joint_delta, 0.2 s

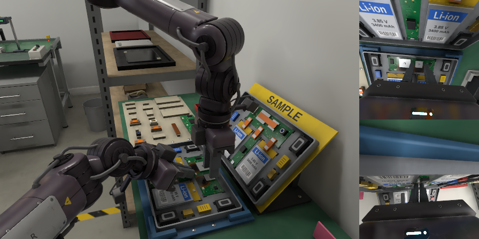R joints 16 17 -70 93 33 -43 28, 498 58 16, 78 26 -57, -30 95 2, 3. L joints 83 6 -108 59 -70 3 -35, 547 36 35, 0 0 -100, 0 -100 0, 26. Torso joints 771. Base. Camera 358 -368 399, 24 85 -47, 96 -28 0

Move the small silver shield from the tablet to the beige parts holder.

R495497504480477487507504 L500498499496500502498500 T499 B500500500
